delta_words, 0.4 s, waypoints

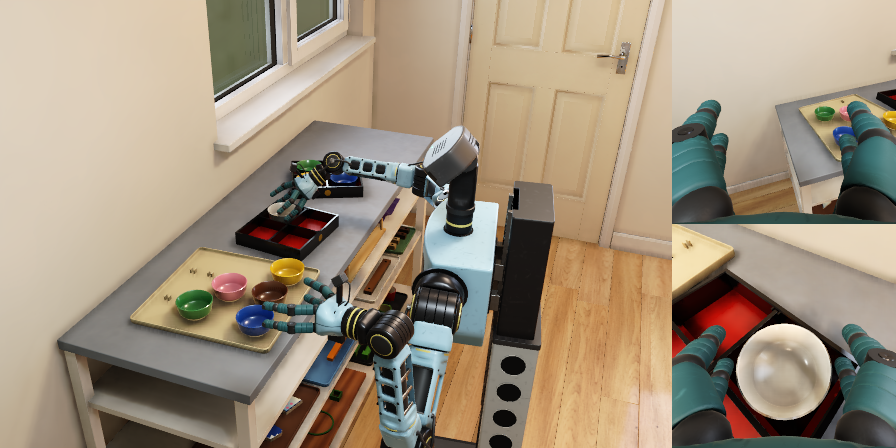R -174 1044 1979, -79 58 -21, -25 0 97, 107, tips 18 -62 131, 19 61 131, -19 61 131, -19 -61 131. L -86 797 1109, -84 7 54, 54 14 83, 112, tips 19 66 131, 19 -66 131, -19 -66 131, -19 66 131. Base. Camera 1928, 0 49 87, 100 0 0

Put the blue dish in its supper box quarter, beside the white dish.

R up 23 near 2 open 2t500499500i500501500m500501500r500500500 L right 0 B500500500
